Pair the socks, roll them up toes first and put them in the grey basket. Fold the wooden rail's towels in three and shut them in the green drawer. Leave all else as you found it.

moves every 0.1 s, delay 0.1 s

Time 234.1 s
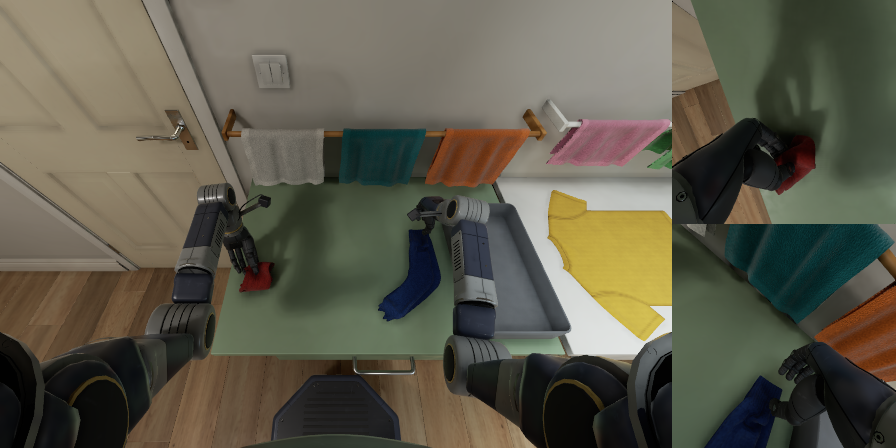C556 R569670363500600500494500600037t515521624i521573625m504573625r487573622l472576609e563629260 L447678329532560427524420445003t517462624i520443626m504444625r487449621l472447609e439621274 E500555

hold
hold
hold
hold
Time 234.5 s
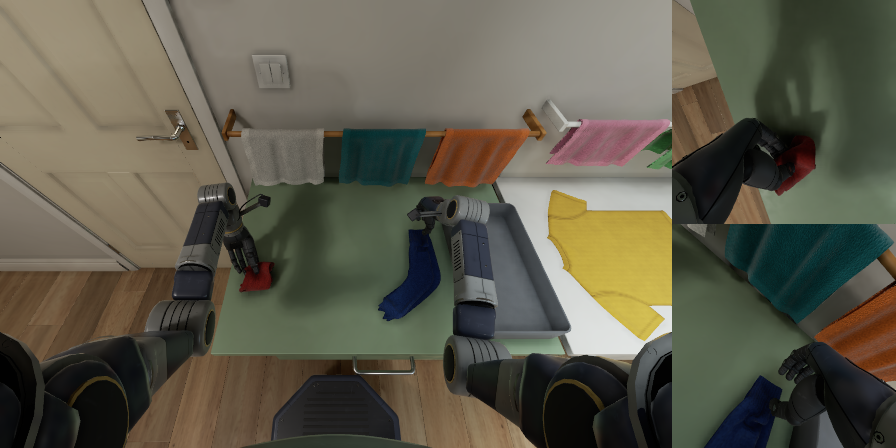C556 R569670363500600500494500600037t515521624i521573625m504573625r487573622l472576609e563629261 L447678329532560427524420445003t517462624i520443626m504444625r487449621l472447609e439622274 E500555

hold
L500499499502501501500
L501499499505502502500t501481493i500512496m500506498
L501498500508503503500t500486495i500509497m500504499r500499500l500498500
L501498501510504503500t499497499i501502499m500499500r500494500l500494500
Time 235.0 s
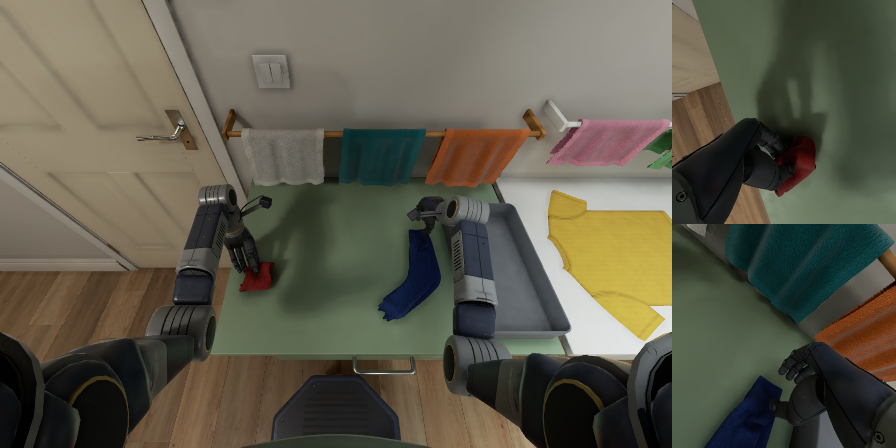C556 R569670363500600500494500600037t515521624i521573625m504573625r487573622l472576609e563629261 L447678329528566431525425438004t517462624i520443626m504444625r487449621l472447609e439623270 E500555

L501498500512505504500t498504500i500498499m500497500r500492500l500493500
L502499500513506505500t498505500i500498499m500497499r500492500l501494500
L502499500513506504500t498507500i500495499m500495499r500493500l500493500
L501498500513505504500t499506500i500495500m500496500l500494500
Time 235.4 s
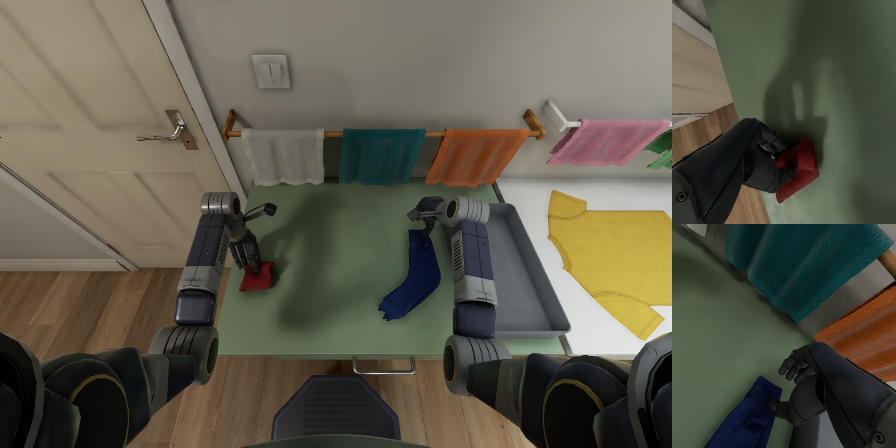C556 R569670363500600500494500600037t515521624i521573625m504573625r487573622l472576609e563629261 L447678330518580443523440423013t515467624i521440625m504439625r487439621l473439609e441627262 E500555

L500498500513503504500t499506500m500496500r500496500l500495500
L500499500514501504500t500503500i500497500m500497500r500496500l500495500
L500499500514500504500i500498500l500497500
L500498500514500504500t501502500i500497500m500497500r500496500l500496500
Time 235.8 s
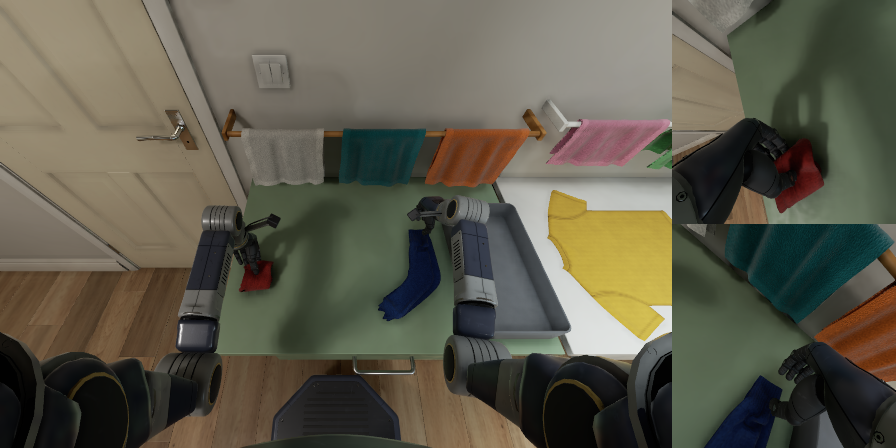C556 R569670363500600500494500600037t515521624i521573625m504573625r487573622l472576609e563629261 L447678331511591460524459412023t515473624i521435625m504435625r487434621l473432609e444631251 E500555

L500499500515500504500
L500499499515500504500t500503500i500497500m500497500r500497500l500497500
L500499498514500504500
L500500498514500504500t500503500i500497500m500497500r500497500l500497500
